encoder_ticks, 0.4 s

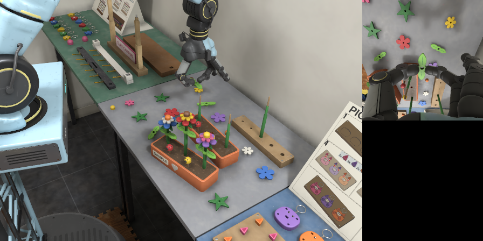R joints -24 33 1 115 0 32 8, 599 248 134, 0 1 -100, 96 29 0, 12, tips 0 -20 158, 30 100 173, 0 16 160, -30 111 168. Torso joints 498. Camera 276 -736 794, 21 75 -63, 97 -25 2
1775,2429,2055,3352,2046,2410,2139,12,0,-20,158,30,100,173,0,16,160,-30,111,168,498

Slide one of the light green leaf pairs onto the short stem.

1863,2364,2055,3384,2043,2447,2051,0,0,-17,156,30,100,173,0,11,158,-30,112,168,498
